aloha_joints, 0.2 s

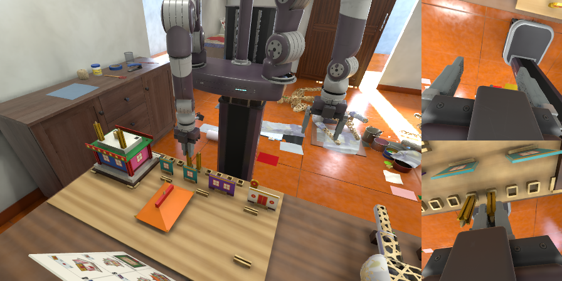R joints -22 40 46 103 -2 -9 24, 296 -90 829, 0 1 -100, 0 -100 -1, 15. L joints 61 -2 49 124 1 8 -62, 165 375 983, 1 1 -100, 0 -100 -1, 94. Torso joints 804. Base. Camera 893 280 1384, -75 -33 -58, -41 91 1
[1.064, -0.034, 0.853, 2.167, 0.026, 0.144, -1.090, 1.00, -0.392, 0.693, 0.811, 1.794, -0.029, -0.161, 0.421, 0.16, 0.804, 0.000, 0.000, 0.000]

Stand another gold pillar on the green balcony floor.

[1.064, -0.034, 0.853, 2.167, 0.025, 0.144, -1.090, 1.00, -0.392, 0.693, 0.811, 1.794, -0.028, -0.161, 0.421, 0.00, 0.804, 0.000, 0.000, 0.000]
